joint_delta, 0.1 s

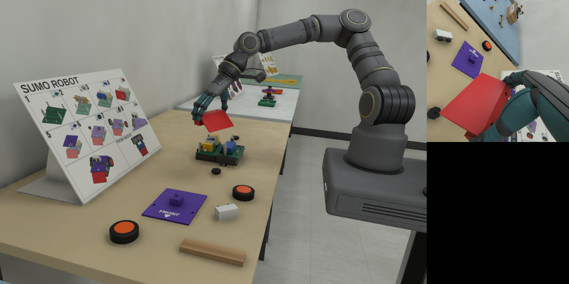R joints 68 44 86 108 -28 39 -49, 499 68 175, 19 -9 -98, 41 91 0, 81, tips 14 -13 101, 17 95 100, 3 95 102. Torso joints 497. Base. Camera 263 868 378, 26 -91 -32, -96 -29 5

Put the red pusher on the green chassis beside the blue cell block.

R618645538498473641279499t500515503i498487504m501493501 B500500500
